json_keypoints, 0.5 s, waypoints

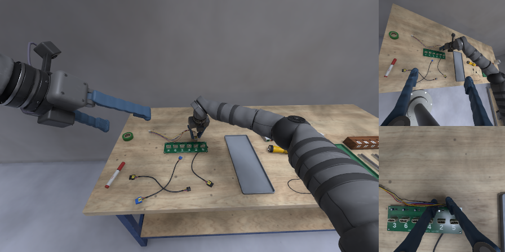R 717 -96 48, 32 4 -95, 12 -99 0, 21. L 410 131 401, 51 -45 -73, -23 -89 39, 124. Camera 105 -7 618, 77 -7 -63, -8 -100 0
{"right": {"points": [679.1, -100.4, 162.1, 714.5, -75.3, 48.3, 719.4, -116.2, 48.3]}, "left": {"points": [349.3, 185.0, 488.5, 394.0, 66.5, 429.1, 426.7, 194.7, 372.4]}}

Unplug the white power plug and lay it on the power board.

{"right": {"points": [698.3, -101.3, 136.1, 732.7, -81.3, 22.0, 736.8, -109.9, 21.9]}, "left": {"points": [349.3, 185.1, 488.6, 393.9, 66.5, 429.2, 426.7, 194.6, 372.4]}}
